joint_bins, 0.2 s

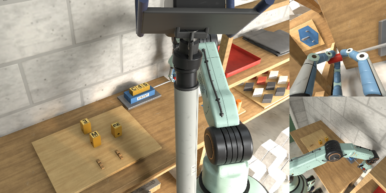R joints 27 47 62 4 61 -69, 551 -293 42, 0 -2 -100, 76 65 -1, 21, tips 0 -15 146, 16 7 145, -20 10 146. Torso joints 209. Base. Camera -377 557 904, 64 -45 -62, -56 -83 3

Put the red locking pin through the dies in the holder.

126 126 133 125 124 132 11 128 128 128 128 128 128 128 128 128 128 128 128 128
